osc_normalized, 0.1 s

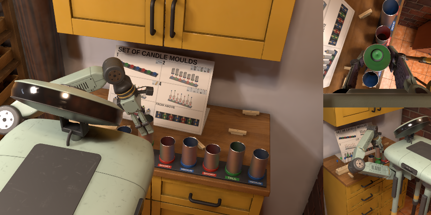R 530 -77 159, 12 -41 -91, -96 -26 0, 53. Camera -478 -339 1017, 78 16 -60, 22 -97 3

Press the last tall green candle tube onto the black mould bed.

[-0.003, 0.002, -0.043, -0.013, 0.002, -0.013, 0.32]
